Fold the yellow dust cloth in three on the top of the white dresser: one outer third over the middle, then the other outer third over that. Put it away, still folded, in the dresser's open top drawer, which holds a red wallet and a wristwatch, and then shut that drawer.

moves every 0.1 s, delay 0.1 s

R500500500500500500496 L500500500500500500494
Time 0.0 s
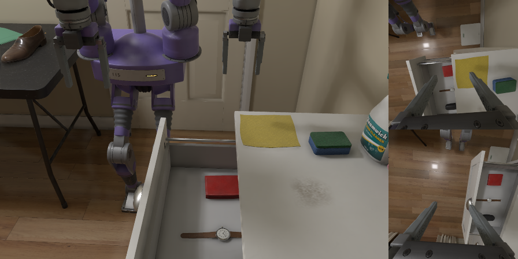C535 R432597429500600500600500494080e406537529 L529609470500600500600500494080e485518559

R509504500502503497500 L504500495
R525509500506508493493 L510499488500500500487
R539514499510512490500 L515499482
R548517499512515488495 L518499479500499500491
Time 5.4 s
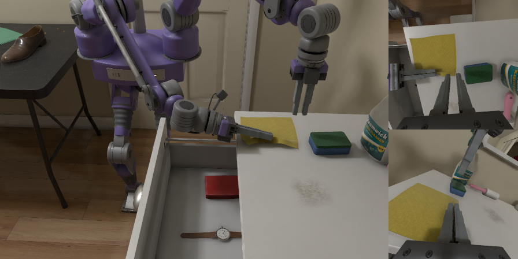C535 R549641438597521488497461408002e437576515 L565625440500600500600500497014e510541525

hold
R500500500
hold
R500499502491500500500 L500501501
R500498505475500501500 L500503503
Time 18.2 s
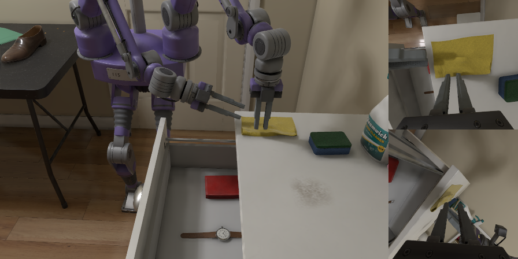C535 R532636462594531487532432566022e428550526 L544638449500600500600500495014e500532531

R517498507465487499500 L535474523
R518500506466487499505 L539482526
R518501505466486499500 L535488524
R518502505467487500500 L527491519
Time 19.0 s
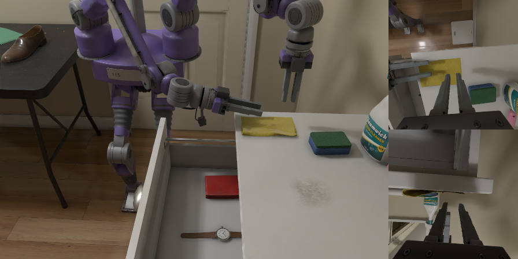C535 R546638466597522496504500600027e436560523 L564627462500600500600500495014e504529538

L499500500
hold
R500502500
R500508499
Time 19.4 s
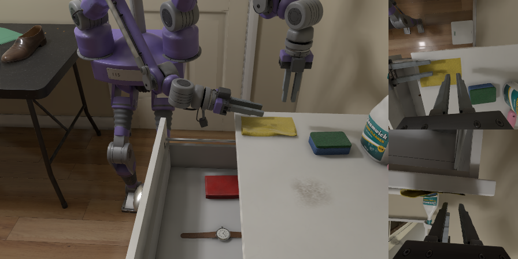C535 R546639466597522496504500600027e436560523 L563627462500600500600500495014e504529538

R499515499
R499516499
R500513499
R500508500
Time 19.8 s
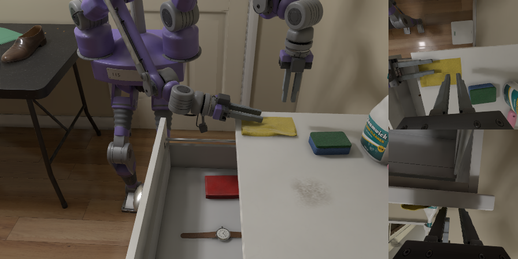C535 R546645466597522496504500600027e437564521 L563627462500600500600500495014e504529538

hold
hold
hold
R500503500500500501490
hold
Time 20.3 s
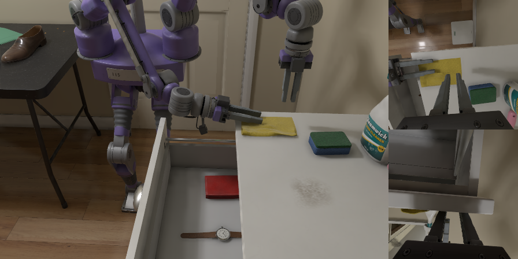C535 R546645466598521496504500600027e438565521 L563627462500600500600500495014e504529538

hold
R501503499500500502496
R501503499
hold
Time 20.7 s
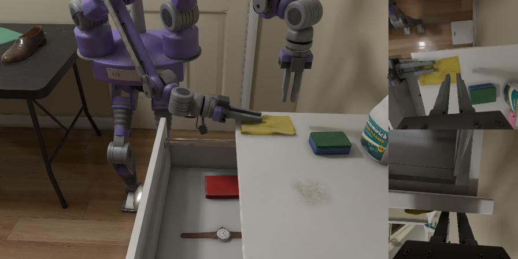C535 R546645466598522496504500600015e438565521 L563627462500600500600500495014e504529538

R501502499500500501492
hold
hold
R500502500
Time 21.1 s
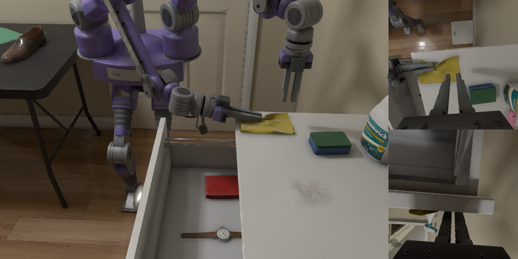C535 R546645466598522496504500600006e438565521 L563627462500600500600500495014e504529538

R500502500499500501495
hold
R500499499506500501500
R500496498517500501500
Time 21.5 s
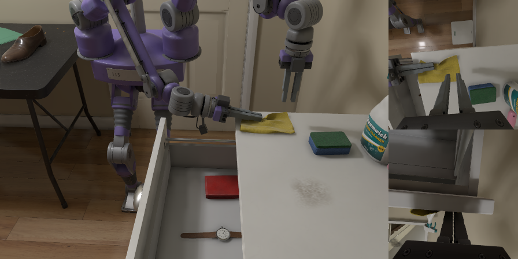C535 R546645466598522496504499600002e437564521 L563627462500600500600500495014e504529538

R500493497525500500500
R500492496528500499500
R500493497522500499500
R500496498511500499500
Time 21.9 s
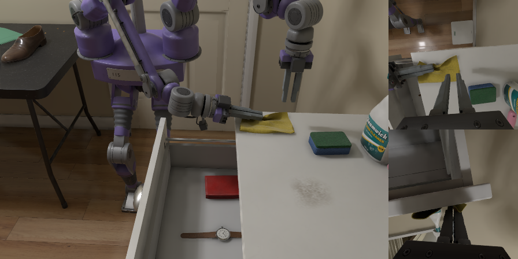C535 R546642464598521504504462592002e436565520 L563627462500600500600500495014e504529538

R500499500
hold
hold
R500498498516500500500 L500501499
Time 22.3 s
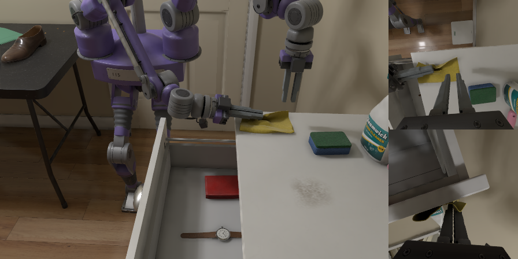C535 R546641464598520505504460591002e436566520 L563627462500600500600500495014e504529538

R500496496532500499500 L500502497
R500496494539500498500 L500503496
R499497493539500498500 L500503497
R499497493539501500500 L500502498
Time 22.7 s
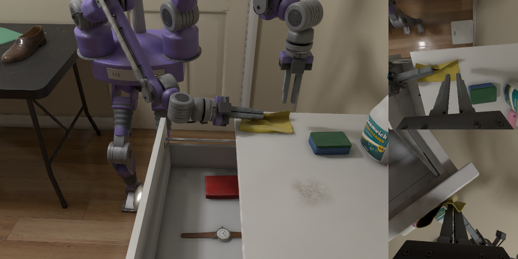C535 R546640462598515513503424565002e436572517 L563628460500600500600500495014e504530537

R500497494538501502500 L500502497
R500499494538502504500 L500502497
R500501494539502504500 L500503497
R499501494539503504500 L500503497
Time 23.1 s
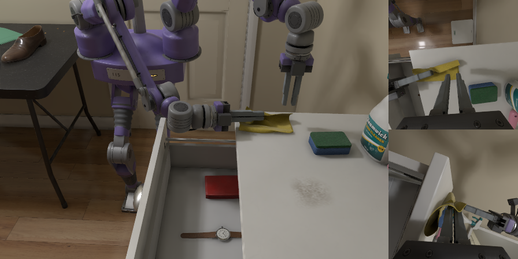C535 R546639460598509517507401513002e436577515 L563629459500600500600500495014e505531536

R499501494538504505500 L500502497
R499502494537506506500 L500501498
R500503495537507507500 L500501499
R500503495538507507500 L500502498
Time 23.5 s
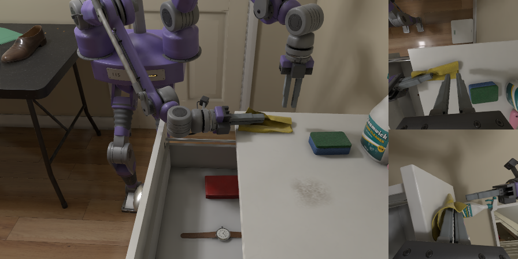C535 R546640457599507515513410458002e436578514 L563630458500600500600500495014e505531535

R499503496538507506500
R499503497538509505500 L500502498
R499504498537510504500 L499501498
R500504498537511503500 L499501498
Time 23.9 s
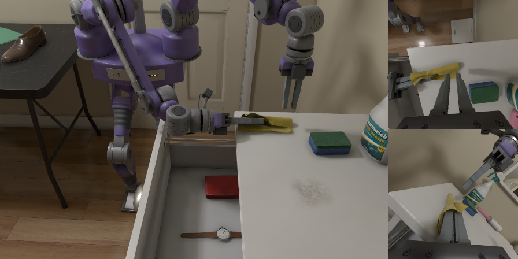C535 R545641455599509507511448415002e436576515 L563631457500600500600500495014e505532535

R500503498535511503500 L500501498
R500502499522507502500
L500501500
hold
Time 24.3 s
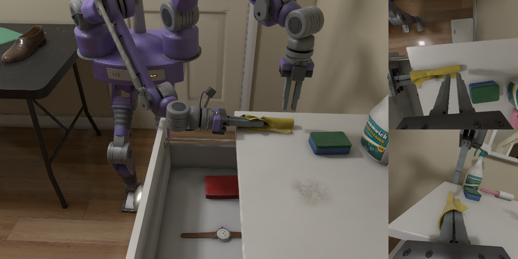C535 R545643455599510499500486401002e436573516 L563631457500600500600500495014e505532534

hold
R500498500486498500500
R500497500472497499500
R500497500466497499500
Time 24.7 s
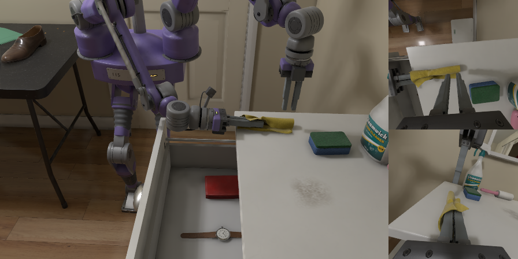C535 R545642455599510499502472404002e436573516 L563631457500600500600500495014e505532534

R500497501466497499500
R501496501466496499500
R501497501466496500500
R500498502466497500500
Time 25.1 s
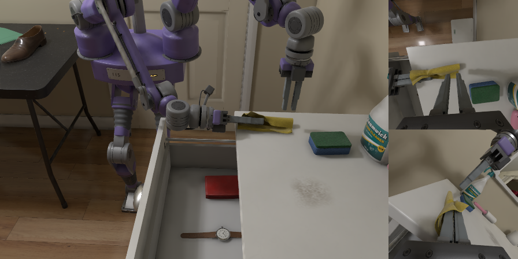C535 R546641455600509499506429430002e436573516 L563631457500600500600500495014e505532534

R500499503467497500500
R500503502476497504500
R500506500487498507500
R500504500495500505500
